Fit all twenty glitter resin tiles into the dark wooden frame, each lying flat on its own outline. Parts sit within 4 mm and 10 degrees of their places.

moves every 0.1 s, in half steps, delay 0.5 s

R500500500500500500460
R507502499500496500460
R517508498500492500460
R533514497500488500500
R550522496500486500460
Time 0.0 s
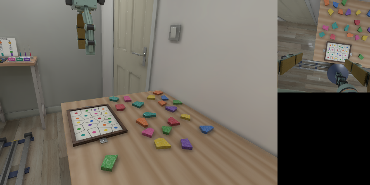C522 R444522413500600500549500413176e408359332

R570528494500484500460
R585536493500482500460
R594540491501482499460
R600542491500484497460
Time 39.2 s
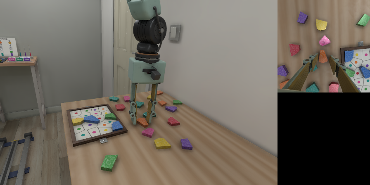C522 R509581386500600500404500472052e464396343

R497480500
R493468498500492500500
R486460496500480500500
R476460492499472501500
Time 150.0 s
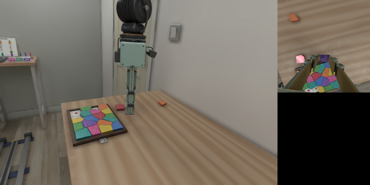C522 R494567385501600500509499400045e452382338

R423512540501494504500
R434520535500494503500
R452524527501494501500
R466524519503494503500
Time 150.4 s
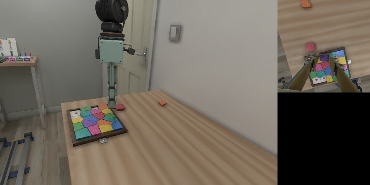C522 R472567396501600499515499401045e437381348

R481520509
R493512504
R499504501
hold
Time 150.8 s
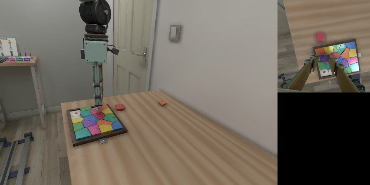C522 R458571404502600499519499402045e429383355

hold
R500506500500498500500
R500512500
R500514500
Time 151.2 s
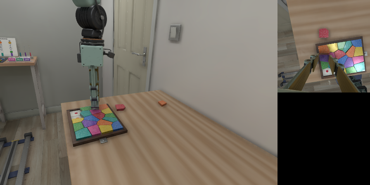C522 R455574405500600500521500402045e428384357

R500514497
R499512499
R500508500500500500506
hold
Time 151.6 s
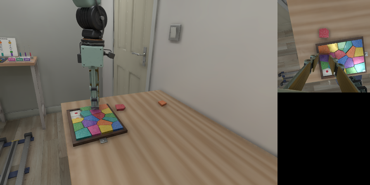C522 R455574405500600500522500402045e429385357

hold
R500500500
hold
R500492500
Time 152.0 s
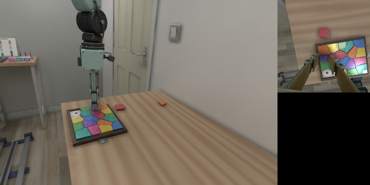C522 R455577405500600500522500402045e430387359

R501482501
R514476506500498500500
R531480510500494500508
R556486520499492501500
R575490527500492500500
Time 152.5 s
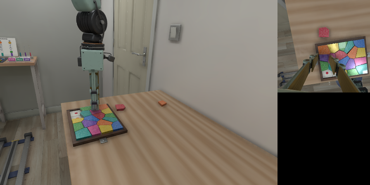C522 R455577405500600500522500402051e430387359

R585500531500490500500
R582508528500490500500
R565516525501492499500
R543516515503494497500
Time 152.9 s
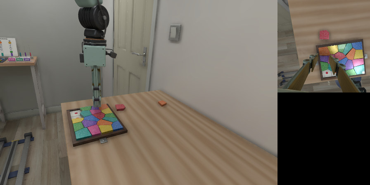C522 R458573406500600500524500403052e430385357

R518510508
R504508502
R499504499500500497500
hold
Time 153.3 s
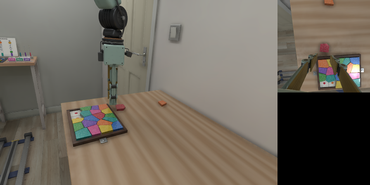C522 R477573413499600499531500405059e442393358

hold
hold
R500510500
R500520500
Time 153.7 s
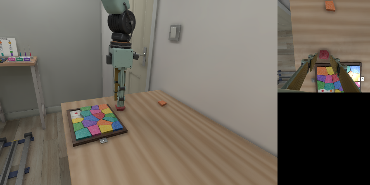C522 R481575415499600500533500406059e443394358

R501524501
R499520501
R500514500
R500510500
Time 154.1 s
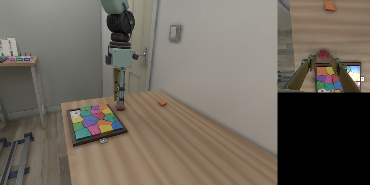C522 R481575414500600500533500406059e443394359

hold
R500502500
R500500500500500500485
hold
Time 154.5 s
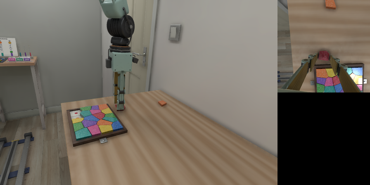C522 R481580414500600500533500406059e444397361

hold
hold
hold
hold
hold
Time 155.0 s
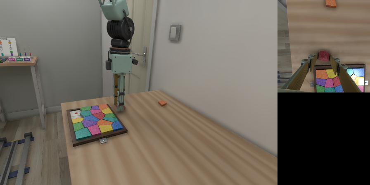C522 R481581414500600500533500406059e444398361

R500492500
R499480499
R490466495500498500500
R479460489500496500500
R463460482500494500500
R448466475500492500500
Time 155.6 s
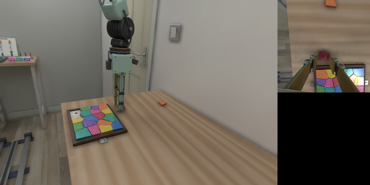C522 R481581414500600500533500406047e444398361

R430476467499492501500
R419484460499494501500
R412492459499494501500
R410498457499492501500
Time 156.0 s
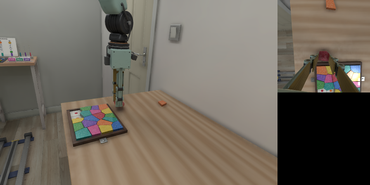C522 R479575413500600500535500406047e441393358

R410504457497492503500
R414508459497492503500
R427512464497492503500
R442516471498492504500
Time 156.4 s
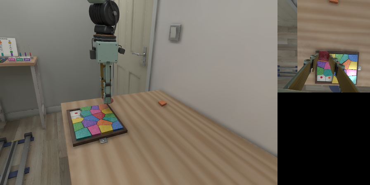C522 R462569405501600501540501408047e429381353

R459518481498494504500
R472518487497496503500
R486514494
R497508497
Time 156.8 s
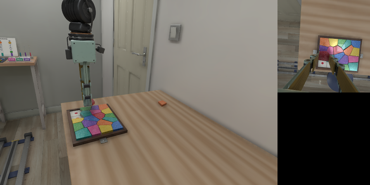C522 R445569397502600501545500411047e422378353

hold
hold
hold
R500508500
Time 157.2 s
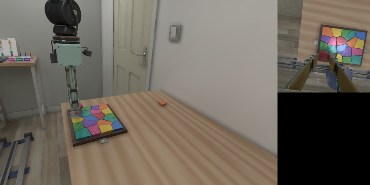C522 R435573393501600501549500413047e417378355

R500516500501498501500
R501520501
R500518500500500500500
R499514501
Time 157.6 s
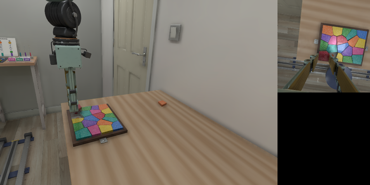C522 R435574392500600500549500413047e418378356

R499510501500500500505
hold
R500502500
hold
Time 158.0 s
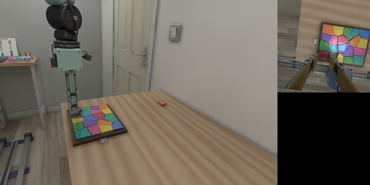C522 R435577392500600500550500413047e419381357

R500500500
R500490500
R503480500
R511468503500498500500
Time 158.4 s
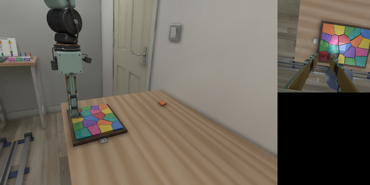C522 R435579392500600500550500413048e420382359

R522462510500496500500
R539464516500494500500
R554472524500494500500
R575480532500494500500
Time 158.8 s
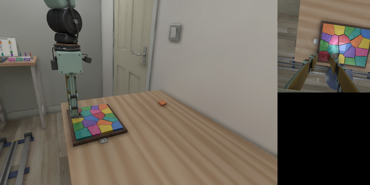C522 R435578393500600500550500413052e420382359

R587486537499494499500
R596494540499494499500
R597500542501492499500
R598502543503492497500
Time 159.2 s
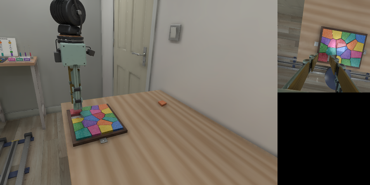C522 R441570395500600500553500415052e421377352

R600502542502494496500
R598502543502494496500
R600500542502494496500
R598500543502492496500
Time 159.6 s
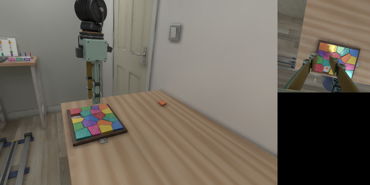C522 R457568402499600499556500417052e429380352

R598502543502492496500
R600502545503494497500
R601502544503494497500
R600504542503494494500
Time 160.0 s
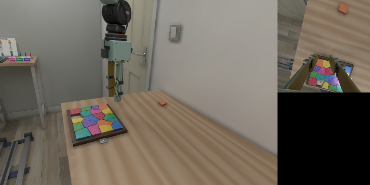C522 R479568411498600499561500420052e440388354

R598504543503494494500
R595508543503492494500
R590514540504492496500
R579520534503494497500
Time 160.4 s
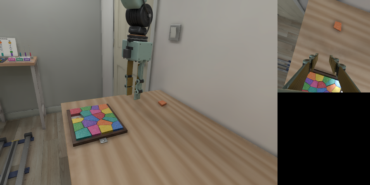C522 R500567421498600499565500424052e451398357

R564524529502494496500
R544528522503494494500
R529526514
R514518506
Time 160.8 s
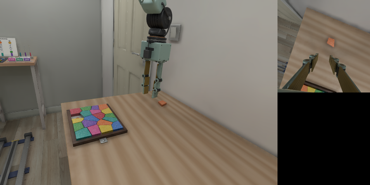C522 R524568431498600499570500428052e465415360

R504510504503498497500
hold
R500502500
hold
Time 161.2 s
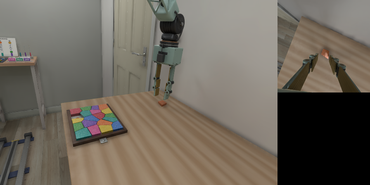C522 R536572436498600499572500431052e470425363

hold
R500510500
R500520500
R500524500
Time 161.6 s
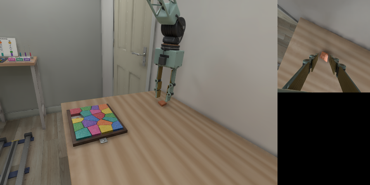C522 R538575437499600500573500432052e471427363

R500520500
R500514500
R500510500
hold
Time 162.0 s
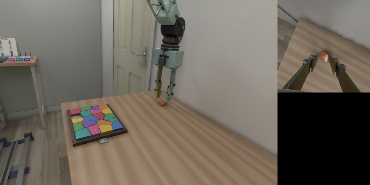C522 R538576436500600500573500432052e471427363

hold
R500500500500502500486
hold
R500500500
